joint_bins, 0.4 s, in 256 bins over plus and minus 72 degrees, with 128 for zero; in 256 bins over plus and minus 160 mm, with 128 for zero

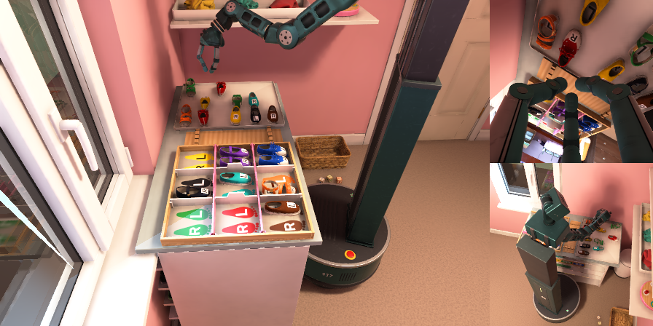R joints 19 39 67 41 -74 149, 639 -63 215, 6 33 -94, -94 -29 -16, 13, tips 0 -15 152, 13 7 153, -13 7 152. Torso joints 707. Base. Camera 145 1092 758, 22 -73 -65, -96 -28 -1

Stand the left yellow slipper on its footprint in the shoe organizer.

132 138 107 130 140 129 24 128 128 128 128 128 128 128 128 128 128 128 128 128
